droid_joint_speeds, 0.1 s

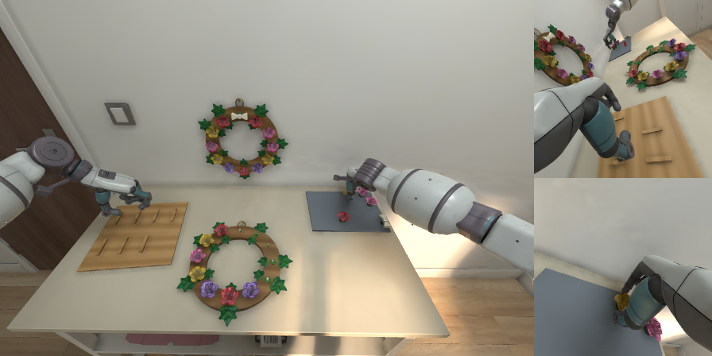R joints 80 46 -72 80 30 -55 63, 899 -347 39, 13 -4 -99, 95 -27 13, 26, tips 21 25 153, 22 89 154, 9 55 92. L joints 68 65 -45 86 104 -72 -60, 694 439 143, 0 0 -100, -35 94 0, 31, tips 24 -23 135, 24 -93 136, 8 -55 93. Torso joints 491. Base. Head 0 38. Camera 195 0 670, 79 0 -62, 0 -100 0

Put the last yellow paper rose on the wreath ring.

[0.00, 0.00, 0.00, 0.00, 0.00, 0.00, 0.00, 0.79, 0.000, 0.000, 0.000, 0.000, 0.000, 0.000, 0.000, 0.000, 0.000, 0.00, 0.00, 0.00, 0.00, 0.00, 0.00, 0.00, 0.74, 0.000, 0.000, 0.000, 0.000, 0.000, 0.000, 0.000, 0.000, 0.000, 0.000, 0.000, 0.000, 0.00, 0.00, 0.00]
